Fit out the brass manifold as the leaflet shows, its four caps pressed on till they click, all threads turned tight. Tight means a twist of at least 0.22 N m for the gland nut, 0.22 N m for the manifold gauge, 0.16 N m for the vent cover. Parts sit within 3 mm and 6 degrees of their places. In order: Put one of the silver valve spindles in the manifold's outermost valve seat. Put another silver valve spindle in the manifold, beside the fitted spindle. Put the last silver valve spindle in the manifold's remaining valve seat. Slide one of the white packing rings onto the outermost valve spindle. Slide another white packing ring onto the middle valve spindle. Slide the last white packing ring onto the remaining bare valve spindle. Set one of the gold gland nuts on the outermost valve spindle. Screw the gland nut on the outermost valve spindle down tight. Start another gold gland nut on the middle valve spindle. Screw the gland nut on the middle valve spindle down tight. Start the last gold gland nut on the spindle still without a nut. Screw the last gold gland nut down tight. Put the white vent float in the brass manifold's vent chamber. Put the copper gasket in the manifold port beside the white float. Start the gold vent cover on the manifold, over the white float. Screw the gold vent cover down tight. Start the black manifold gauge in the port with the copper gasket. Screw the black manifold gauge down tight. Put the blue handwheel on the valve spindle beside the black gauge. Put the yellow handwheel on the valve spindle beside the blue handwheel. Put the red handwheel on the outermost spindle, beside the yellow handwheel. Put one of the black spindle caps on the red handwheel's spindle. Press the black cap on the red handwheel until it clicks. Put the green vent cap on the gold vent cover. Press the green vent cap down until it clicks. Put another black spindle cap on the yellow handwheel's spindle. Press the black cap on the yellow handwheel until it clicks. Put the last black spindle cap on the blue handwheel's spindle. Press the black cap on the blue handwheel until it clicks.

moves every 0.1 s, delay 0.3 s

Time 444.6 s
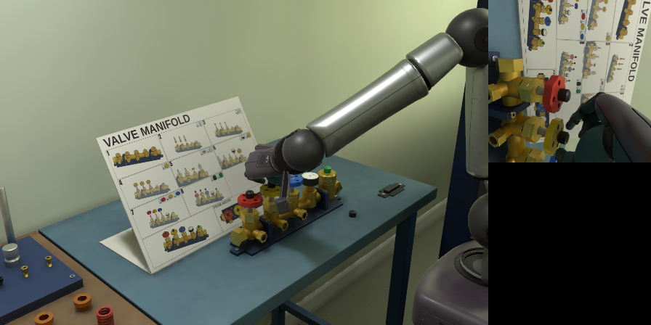C522 R515617521530565570408500539016t515525624i515570626m507543573r490540565l478540557e602533481

R502496503481500508500m500500501l500499501
R502497503481500508500
R503497504481500509500
R503497504481500509500
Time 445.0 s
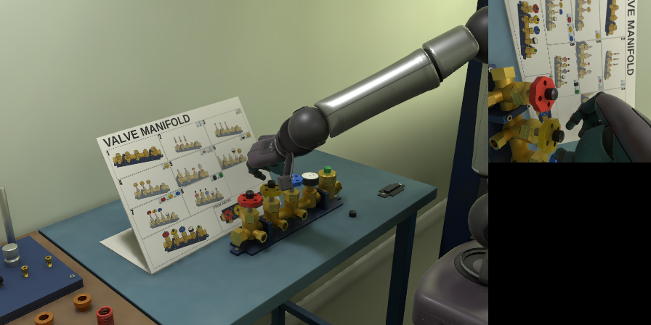C522 R515615521523581554408501539017t515525624i515570626m507543574r490540566l479540559e609531479

R503497504481500509500
R503498504481500508500
R503498504481500508500
R502498504481500508500
